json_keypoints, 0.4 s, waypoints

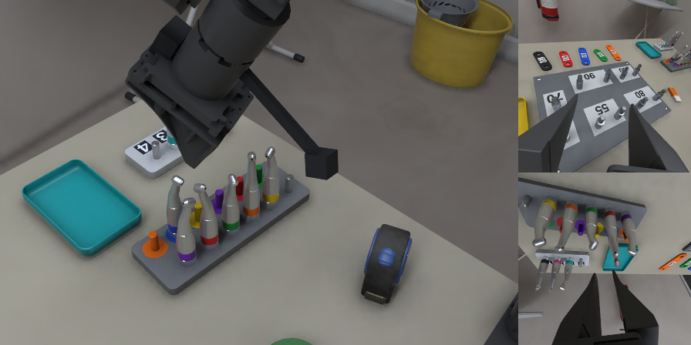R 405 -156 135, 51 13 -85, -30 95 -4, 23. L 300 376 134, 73 -53 -43, -58 -82 4, 75. Camera 79 142 528, 46 -56 -69, -75 -66 2
{"right": {"points": [344.1, -171.1, 237.3, 411.6, -176.4, 135.9, 398.4, -135.3, 134.2]}, "left": {"points": [212.4, 440.3, 185.1, 272.3, 337.4, 135.5, 327.1, 414.9, 131.7]}}

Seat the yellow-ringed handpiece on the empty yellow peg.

{"right": {"points": [313.1, -236.6, 237.3, 385.7, -242.4, 139.5, 367.0, -204.2, 132.8]}}
